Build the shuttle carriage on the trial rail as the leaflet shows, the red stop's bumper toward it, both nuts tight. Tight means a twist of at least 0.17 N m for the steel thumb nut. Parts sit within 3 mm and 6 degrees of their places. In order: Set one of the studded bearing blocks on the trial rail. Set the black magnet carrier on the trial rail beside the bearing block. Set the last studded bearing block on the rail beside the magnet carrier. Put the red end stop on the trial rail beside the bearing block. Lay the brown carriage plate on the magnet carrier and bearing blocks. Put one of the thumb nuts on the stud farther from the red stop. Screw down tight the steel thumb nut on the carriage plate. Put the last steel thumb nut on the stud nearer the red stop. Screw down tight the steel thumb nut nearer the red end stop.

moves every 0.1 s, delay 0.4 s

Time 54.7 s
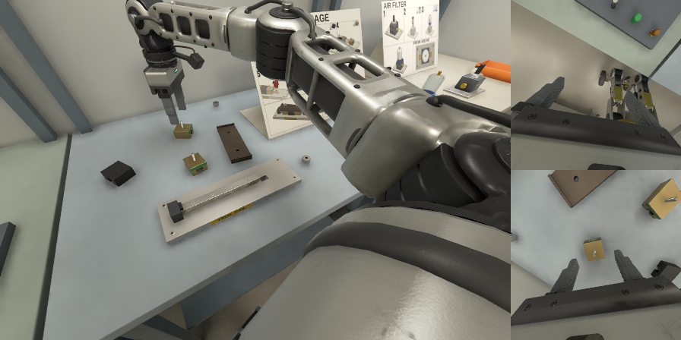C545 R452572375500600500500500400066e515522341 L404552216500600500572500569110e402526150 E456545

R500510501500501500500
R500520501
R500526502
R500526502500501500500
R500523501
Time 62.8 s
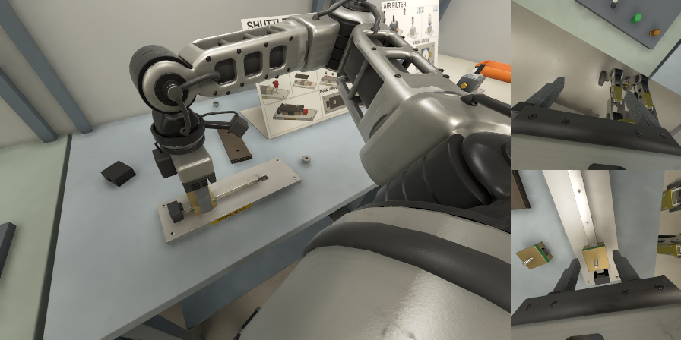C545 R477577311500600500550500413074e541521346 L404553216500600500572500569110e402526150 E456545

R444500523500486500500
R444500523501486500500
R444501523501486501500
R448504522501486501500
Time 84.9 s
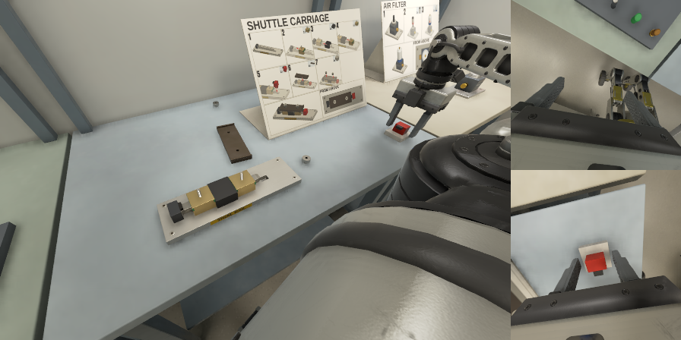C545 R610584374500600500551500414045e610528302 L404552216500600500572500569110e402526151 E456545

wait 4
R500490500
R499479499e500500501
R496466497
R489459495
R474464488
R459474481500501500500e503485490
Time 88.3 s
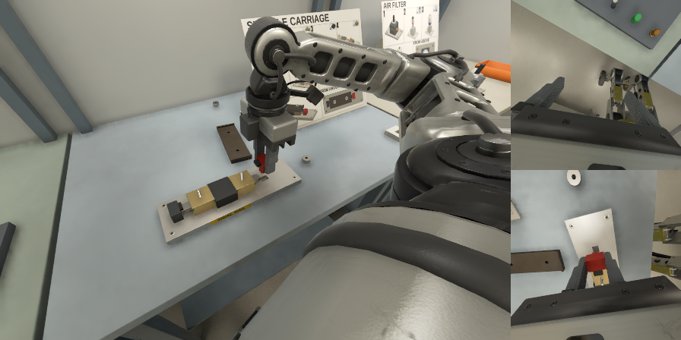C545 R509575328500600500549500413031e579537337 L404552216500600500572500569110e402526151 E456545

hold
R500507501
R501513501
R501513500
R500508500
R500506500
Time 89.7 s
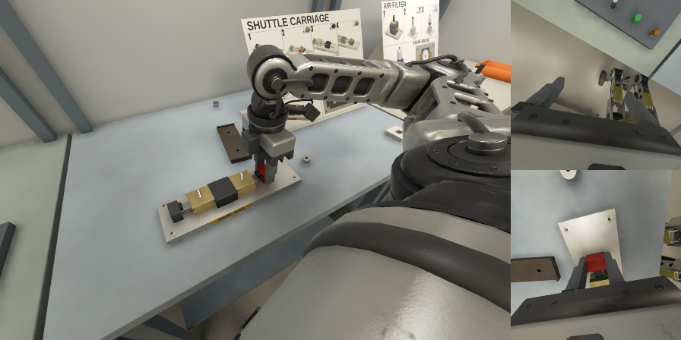C545 R509583328500600500549500413031e580538335 L404552216500600500572500569110e402526151 E456545

hold
hold
hold
R500500500500500500517
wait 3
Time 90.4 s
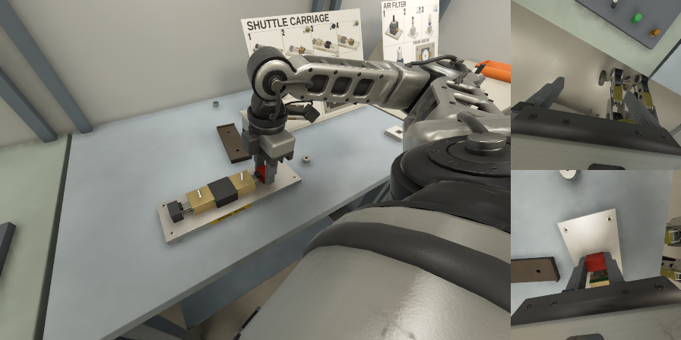C545 R509583329500600500549500413031e580538335 L404552216500600500572500569110e402526151 E456545

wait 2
R500493500
R500484501500498500500
R498473504500488500500
R494467509500477500534
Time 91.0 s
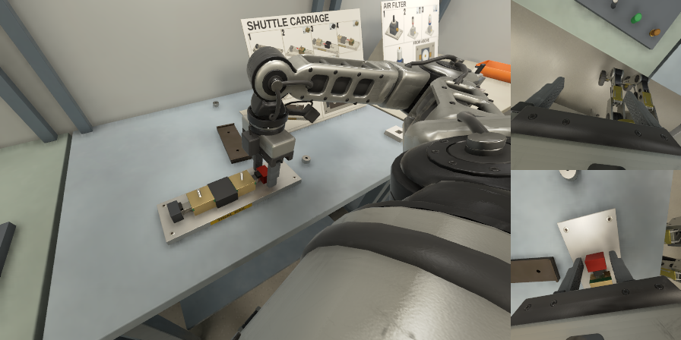C545 R509584329500600500549500413048e580538335 L404552216500600500572500569110e402526151 E456545

R489472518500467499500
R485482527500462499500
R479491536500459500500
R475497542500458500500e476498510
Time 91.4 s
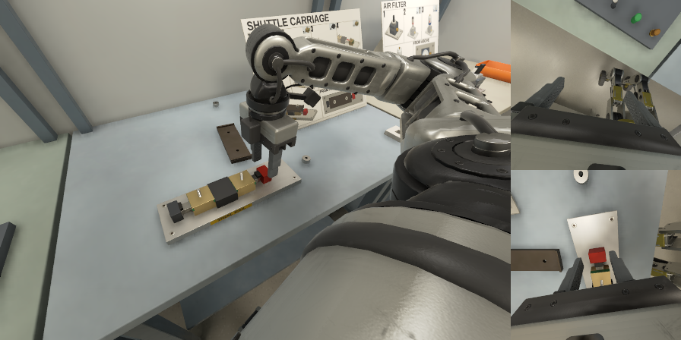C545 R508575330499600500559501419048e579537336 L404552216500600500572500569110e402526151 E456545

R474500546500457500500e474490510
R474501546501458500500e473490509
R477504541501461500500
R481508533501467501500
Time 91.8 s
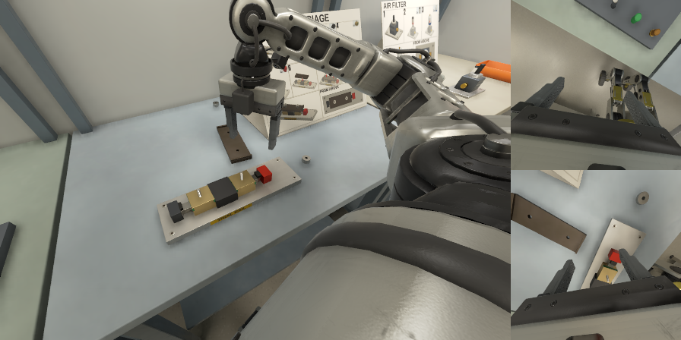C545 R501568343500600500593500464082e570538341 L404552216500600500572500569110e402526151 E456545

R488513522501480501500
R494515512
R498510505501499500500
R499504502
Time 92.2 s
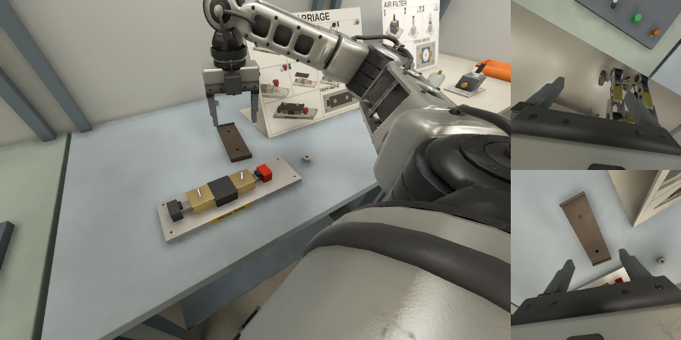C545 R491568361500600499597500523082e559535344 L404552216500600500572500569110e402526151 E456545

hold
hold
hold
hold
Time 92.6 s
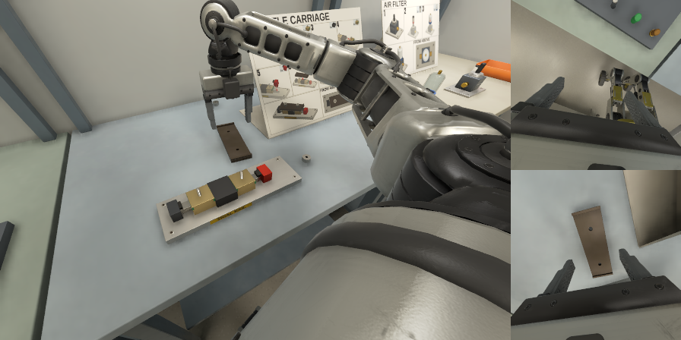C545 R488573365500600500594500534082e555536345 L404552216500600500572500569110e402526151 E456545

hold
R500510499
R501520499
R501525499
R500525500500499500500
R500522500
R501517500
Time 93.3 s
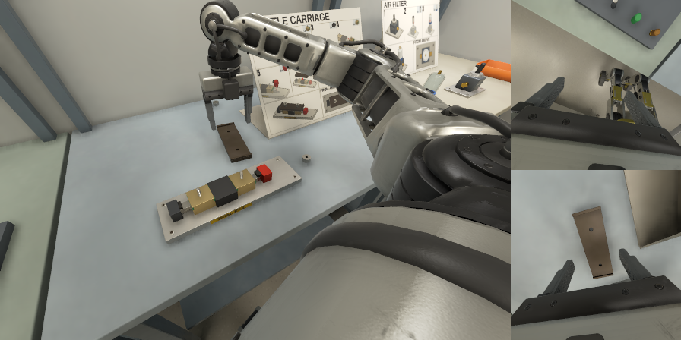C545 R488573366500600500594500534082e555537345 L404552216500600500572500569110e402526151 E456545

R500509500
R500503500
hold
R500500500500500500460
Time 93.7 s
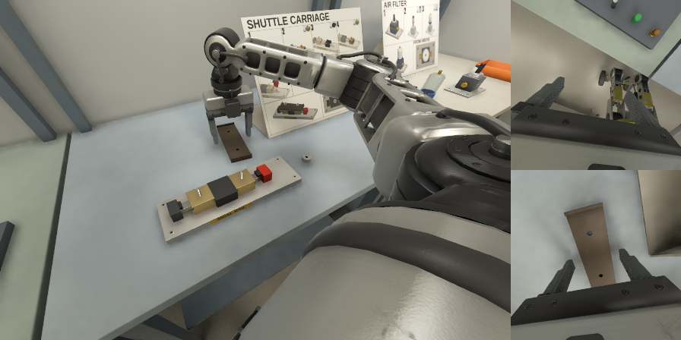C545 R488585365500600500594500535082e557540345 L404552216500600500572500569110e402526151 E456545

R500500500500500500460
R500500500500500500460
R500500500500500500460
R500500500500500500490
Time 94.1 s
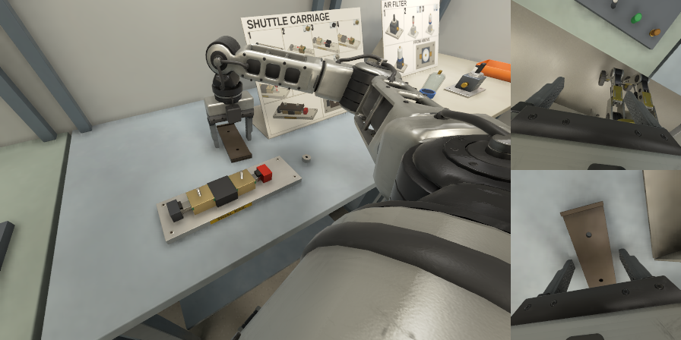C545 R488587365500600500594500535082e557541344 L404552216500600500572500569110e402526151 E456545

R500500500500500500490
R500500500500500500490
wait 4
R500490500
R500478500500501500500
R499465499500503500500
R500459496500508500500
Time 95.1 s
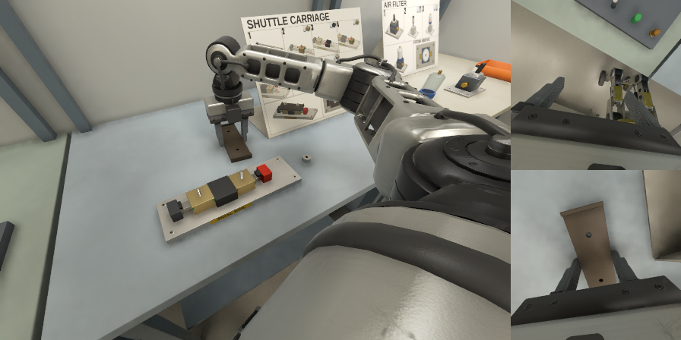C545 R488587365500600500594500535056e557541344 L404552216500600500572500569110e402526151 E456545

R499463485500520500500
R499473471500533500500e503483500
R499484457500541500500e508476499 Le501497498
R499492446500545500500e509474498 Le500500499
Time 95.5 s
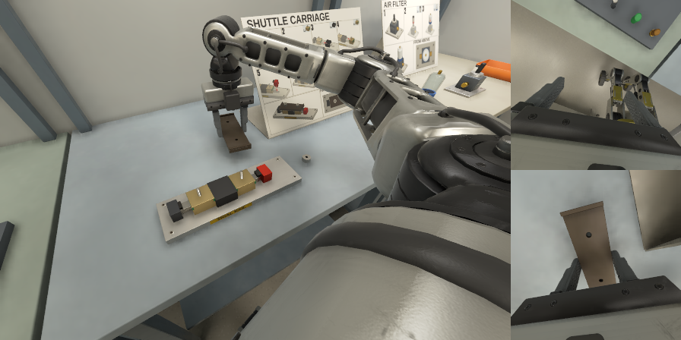C545 R488577365500600500595500532056e556539345 L404552216500600500572500569110e402526151 E456545

R499498441499545500500e505477498
R498499441499544501500e501477498
R499501443499544500500e494477498
R499502447499543500500
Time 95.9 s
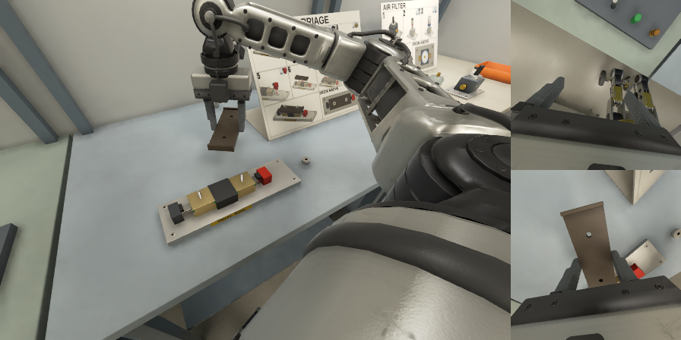C545 R488568351500600501598500482056e557532345 L404553216500600500572500569110e402527150 E456545

R499505460500530500500
R499507475499515500500
R499506487499505500500
hold
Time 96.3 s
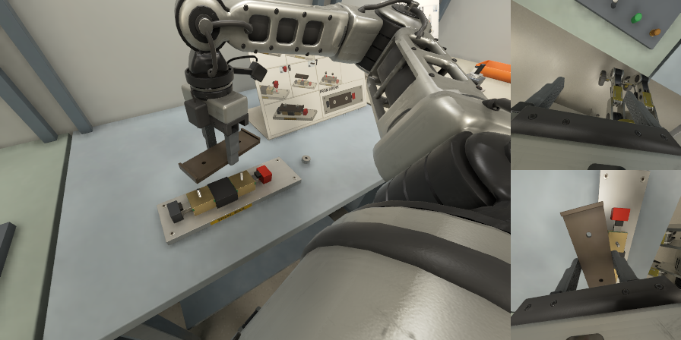C545 R487567329500600500572500431056e557522344 L404553216500600500572500569110e402527151 E456545

R500500499500500500500
hold
hold
hold
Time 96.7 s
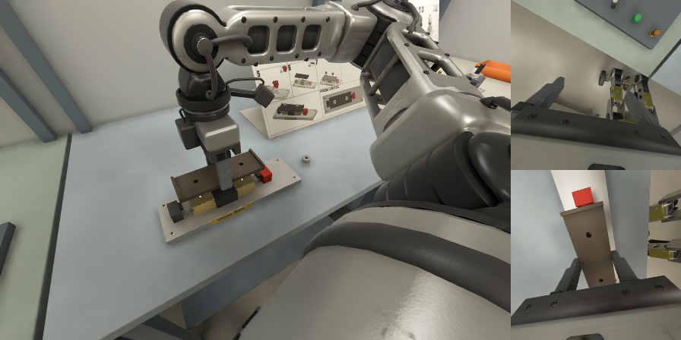C545 R487570316500600500549500413056e553520344 L404552216500600500572500569110e402527151 E456545

hold
R499504499
R499507499
R499507499
R500506499
R500506500
R500507500
